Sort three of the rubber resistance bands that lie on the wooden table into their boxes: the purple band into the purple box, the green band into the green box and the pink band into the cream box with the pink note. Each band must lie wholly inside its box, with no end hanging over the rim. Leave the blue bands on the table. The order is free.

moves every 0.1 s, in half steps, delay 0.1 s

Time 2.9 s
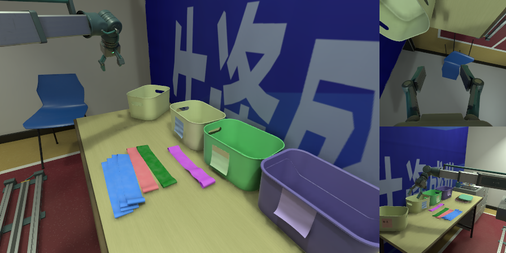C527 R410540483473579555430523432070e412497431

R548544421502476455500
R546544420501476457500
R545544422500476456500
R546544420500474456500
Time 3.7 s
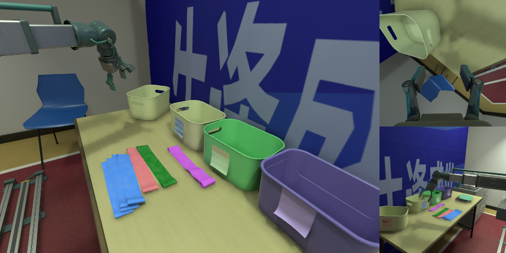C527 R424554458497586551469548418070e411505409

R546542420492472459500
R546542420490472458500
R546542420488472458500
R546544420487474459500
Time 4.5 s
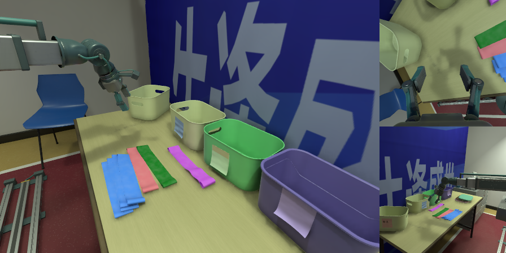C527 R439567433522587543516541410070e410516390

R546544415481474463500
R553550403480474465500
R560556393480476467500
R565560387480476467500
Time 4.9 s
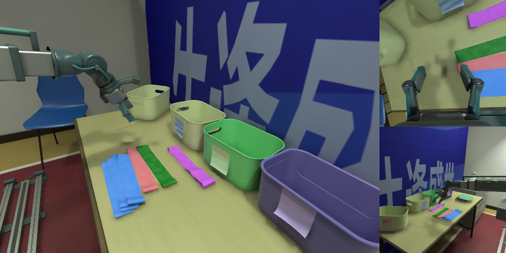C527 R447575419533586539535527410070e410522380

R566562385479478469500
R564560384479478469500
R559554395478480471500
R551548409480484476500
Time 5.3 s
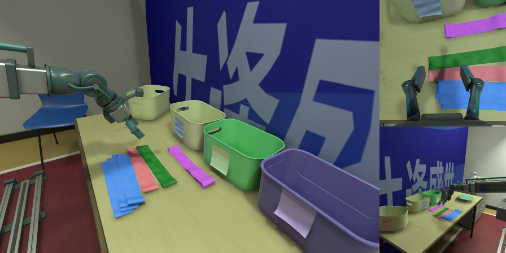C527 R457584401543584534550510414070e413531367

R535534435486488483500
R521520461
hold
hold
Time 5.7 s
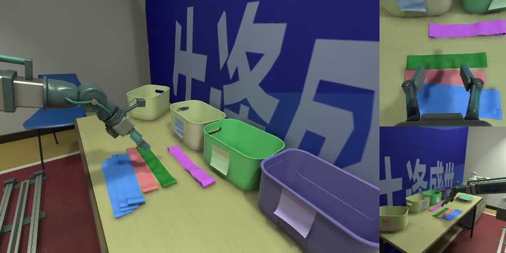C527 R462589393547582531555501416070e415535362

hold
hold
R509520504
R519542511
R532564516
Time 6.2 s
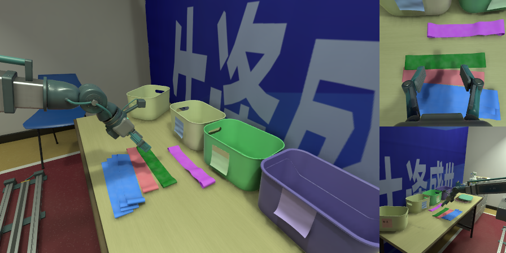C527 R462590393547582531555500416070e416537362

R539576520
R537578516498500499500
R533572514
R522560510
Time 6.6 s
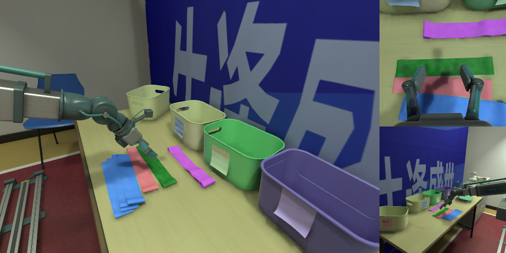C527 R468601396547583531555500416070e422547366

R515546506
R507538503
R505532502
R502524501
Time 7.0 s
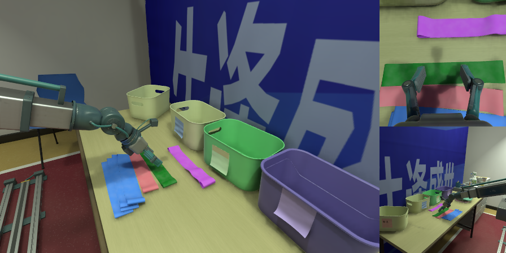C527 R471609397548582531555500416070e424553367

R502516501500500500460
R500508500500500500460
R500504500500500500460
R500502500
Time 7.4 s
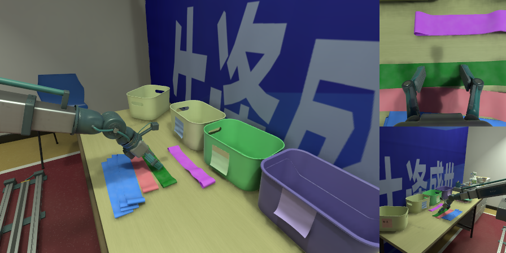C527 R471611397548582531555500416067e424555367

R503502499500500500490
R503502499500500500490
R502500501498500499490
R502500501498502499490
